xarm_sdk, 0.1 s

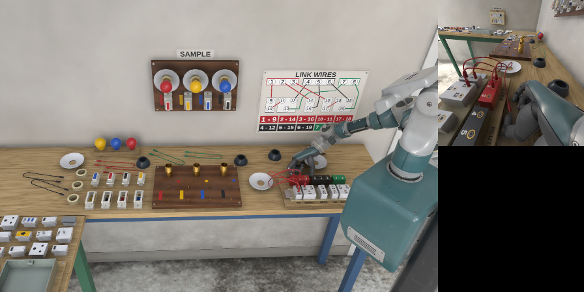R 473 -235 847, -38 42 -83, 70 71 4, 18, tips 18 24 106, 17 70 108, 6 44 74, -10 40 66, -21 39 59. Base. Camera -174 769 1916, 59 -51 -63, -63 -77 3
arm.set_servo_cartesian([473.1, -235.5, 847.1, 177.2, -34.3, 137.2])
arm.set_gripper_position(156)
arm.move_thumb(18.0, 24.0, 105.6)
arm.move_index(16.9, 69.8, 107.7)
arm.move_middle(6.2, 43.5, 73.8)
arm.move_ring(-9.7, 40.3, 66.1)
arm.move_little(-21.5, 39.1, 59.3)
base.move(0.0, 0.0, 0.0)

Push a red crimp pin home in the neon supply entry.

arm.set_servo_cartesian([471.9, -234.7, 846.4, 177.2, -34.4, 137.2])
arm.set_gripper_position(104)
arm.move_thumb(17.0, 28.0, 106.6)
arm.move_index(16.9, 64.9, 107.7)
arm.move_middle(6.2, 43.5, 73.9)
arm.move_ring(-9.8, 40.4, 65.5)
arm.move_little(-21.4, 39.1, 59.4)
